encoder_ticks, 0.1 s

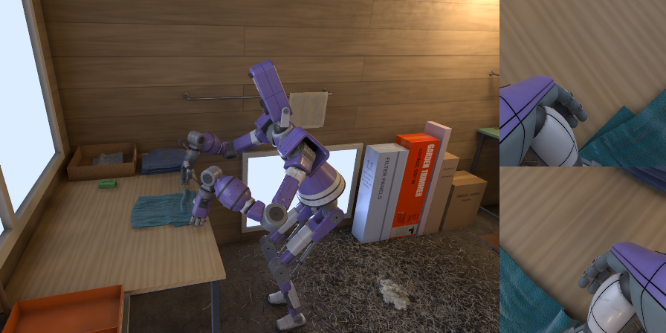R joints 74 37 -31 107 53 -104 123, 549 -152 66, 14 70 -70, 27 -71 -65, 56, tips 15 11 124, 21 83 126, 4 83 125, -12 83 122. L joints 72 41 -29 108 55 -103 124, 544 183 65, 17 -69 -70, -24 -72 65, 56, tips 15 -11 124, 21 -83 125, 4 -83 125, -12 -83 121. Torso joints 369. Base. Camera 643 1438 837, -24 -88 -40, -97 25 2
2893,2464,1693,3264,2650,864,3450,56,15,11,124,21,83,126,4,83,125,-12,83,122,2869,2518,1715,3281,2675,880,3455,56,15,-11,124,21,-83,125,4,-83,125,-12,-83,121,369,0,0,2048

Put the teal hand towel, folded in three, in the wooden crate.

2916,2461,1676,3252,2645,862,3408,59,15,10,124,21,84,126,4,84,125,-12,85,121,2893,2513,1697,3271,2668,877,3415,60,15,-10,124,21,-84,125,4,-84,125,-12,-85,121,369,0,0,2048
